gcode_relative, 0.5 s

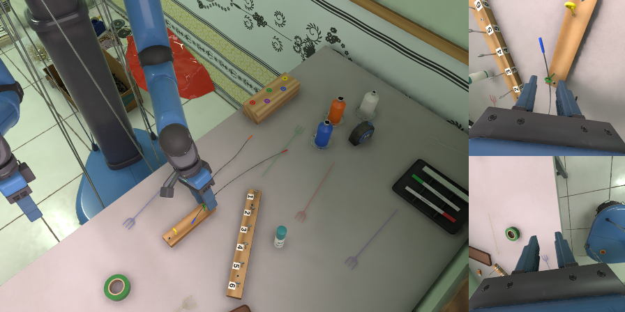R 441 -235 172, 32 -2 -95, -91 -27 -31, 30. L 559 154 61, 34 12 -93, -88 -31 -36, 36. Base. Camera 1007 18 995, -49 24 -84, 47 89 -1

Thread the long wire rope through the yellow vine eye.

T2 G91 G1 X10.6 Y-25.9 Z-6.2 A0.1 B0.1 C-2.9 S36.0
